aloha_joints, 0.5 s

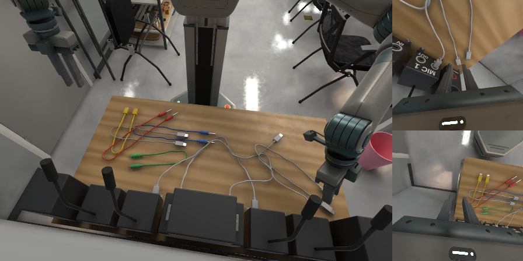R joints 105 74 -106 126 -96 80 -128, 497 -401 204, 17 0 -99, 0 100 0, 30. L joints 86 48 -103 82 64 -72 91, 738 464 87, 27 31 -91, -75 66 1, 30. Torso joints 757. Base. Camera 933 80 693, -52 -7 -85, -13 99 0
[1.496, 0.837, -1.803, 1.425, 1.113, -1.257, 1.582, 0.23, 1.831, 1.297, -1.850, 2.205, -1.669, 1.397, -2.229, 0.24, 0.757, 0.000, 0.000, 0.000]

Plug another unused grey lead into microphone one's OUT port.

[1.486, 0.828, -1.799, 1.384, 1.113, -1.268, 1.607, 0.23, 1.831, 1.298, -1.850, 2.205, -1.669, 1.397, -2.229, 0.24, 0.757, 0.000, 0.000, 0.000]
